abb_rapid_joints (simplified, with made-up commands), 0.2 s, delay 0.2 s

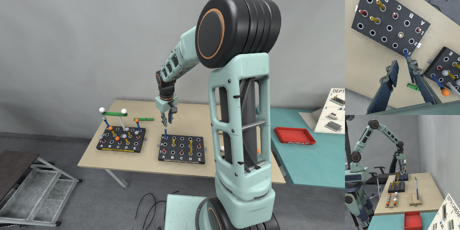R joints -16 31 11 105 -8 45 -13, 466 200 186, 0 0 -100, -70 72 0, 25. Torso joints 422. Base. Camera -1 141 758, 67 5 -74, 7 -100 0
MoveAbsJ [-15.6,30.5,11.2,105.3,-7.7,44.9,-13.3], v10, fine, tool0;
g_MoveTo 24.5;
Set_torso [422.5];
Set_base [0.0,0.0,0.0];

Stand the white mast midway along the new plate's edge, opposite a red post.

MoveAbsJ [-5.8,27.8,10.8,105.2,-6.4,47.8,-24.4], v300, fine, tool0;
g_MoveTo 28.5;
Set_base [-0.1,0.2,0.0];
